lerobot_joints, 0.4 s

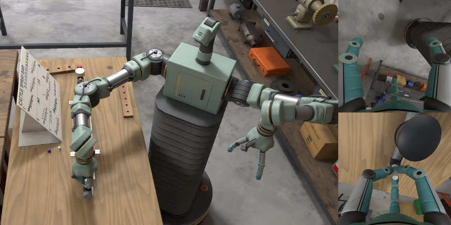R joints 85 30 -79 66 -137 118 62, 620 -234 987, 0 0 -100, -41 91 0, 9, tips 0 -10 145, 11 7 146, -12 8 146. L joints 143 59 -115 111 -103 126 -85, 380 327 1215, 0 0 -100, 0 -100 0, 142, tips 0 82 147, 71 -41 147, -71 -41 147. Torso joints 397. Base. Camera 1237 218 2154, -69 -19 -70, -38 92 13
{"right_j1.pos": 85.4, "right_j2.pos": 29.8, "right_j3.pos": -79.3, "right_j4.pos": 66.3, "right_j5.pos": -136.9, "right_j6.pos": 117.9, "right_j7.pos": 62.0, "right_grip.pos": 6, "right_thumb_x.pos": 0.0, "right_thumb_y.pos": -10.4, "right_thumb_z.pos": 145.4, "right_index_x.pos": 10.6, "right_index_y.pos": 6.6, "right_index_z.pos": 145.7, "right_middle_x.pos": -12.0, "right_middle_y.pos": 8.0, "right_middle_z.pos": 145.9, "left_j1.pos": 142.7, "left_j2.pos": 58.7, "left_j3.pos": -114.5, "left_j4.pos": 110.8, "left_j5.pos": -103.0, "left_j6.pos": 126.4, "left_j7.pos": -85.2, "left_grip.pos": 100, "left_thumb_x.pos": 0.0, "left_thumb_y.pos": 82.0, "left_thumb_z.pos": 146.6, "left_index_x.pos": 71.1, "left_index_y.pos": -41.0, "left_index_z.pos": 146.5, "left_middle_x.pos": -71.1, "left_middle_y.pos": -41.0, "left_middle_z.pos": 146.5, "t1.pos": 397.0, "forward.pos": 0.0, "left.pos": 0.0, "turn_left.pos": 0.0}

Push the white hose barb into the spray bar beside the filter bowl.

{"right_j1.pos": 85.8, "right_j2.pos": 29.7, "right_j3.pos": -79.4, "right_j4.pos": 66.1, "right_j5.pos": -136.9, "right_j6.pos": 118.1, "right_j7.pos": 61.7, "right_grip.pos": 10, "right_thumb_x.pos": 0.0, "right_thumb_y.pos": -13.4, "right_thumb_z.pos": 144.4, "right_index_x.pos": 12.6, "right_index_y.pos": 7.6, "right_index_z.pos": 144.7, "right_middle_x.pos": -14.0, "right_middle_y.pos": 9.0, "right_middle_z.pos": 144.9, "left_j1.pos": 142.6, "left_j2.pos": 58.7, "left_j3.pos": -114.5, "left_j4.pos": 110.7, "left_j5.pos": -103.0, "left_j6.pos": 126.3, "left_j7.pos": -85.2, "left_grip.pos": 100, "left_thumb_x.pos": 0.0, "left_thumb_y.pos": 82.0, "left_thumb_z.pos": 146.6, "left_index_x.pos": 71.1, "left_index_y.pos": -41.0, "left_index_z.pos": 146.5, "left_middle_x.pos": -71.1, "left_middle_y.pos": -41.0, "left_middle_z.pos": 146.5, "t1.pos": 397.1, "forward.pos": -0.2, "left.pos": -0.1, "turn_left.pos": 0.0}
